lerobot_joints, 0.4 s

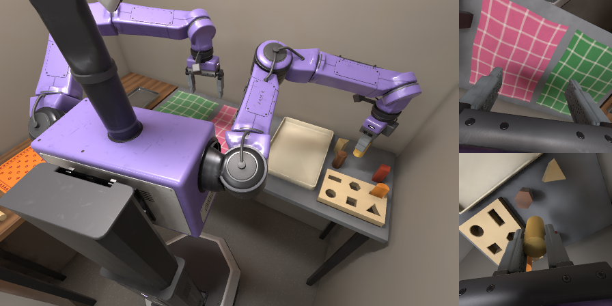R joints 112 -7 -78 96 99 -95 66, 403 -569 143, 2 0 -100, 84 -54 2, 30. L joints 127 15 73 96 95 99 -137, 424 -18 233, 0 0 -100, 0 100 0, 94. Torso joints 736. Base. Camera -206 -308 693, 62 21 -76, 30 -95 -2
{"right_j1.pos": 111.6, "right_j2.pos": -6.8, "right_j3.pos": -78.3, "right_j4.pos": 95.9, "right_j5.pos": 98.8, "right_j6.pos": -94.8, "right_j7.pos": 66.3, "right_grip.pos": 32, "left_j1.pos": 127.5, "left_j2.pos": 15.0, "left_j3.pos": 73.5, "left_j4.pos": 95.8, "left_j5.pos": 95.2, "left_j6.pos": 99.0, "left_j7.pos": -137.3, "left_grip.pos": 100, "t1.pos": 735.7, "forward.pos": 0.0, "left.pos": 0.0, "turn_left.pos": 0.0}

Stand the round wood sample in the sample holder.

{"right_j1.pos": 113.5, "right_j2.pos": -17.8, "right_j3.pos": -81.0, "right_j4.pos": 126.5, "right_j5.pos": 100.2, "right_j6.pos": -90.7, "right_j7.pos": 67.1, "right_grip.pos": 21, "left_j1.pos": 127.4, "left_j2.pos": 15.1, "left_j3.pos": 73.5, "left_j4.pos": 95.9, "left_j5.pos": 95.2, "left_j6.pos": 98.9, "left_j7.pos": -137.2, "left_grip.pos": 100, "t1.pos": 735.7, "forward.pos": 0.0, "left.pos": 0.0, "turn_left.pos": 0.0}
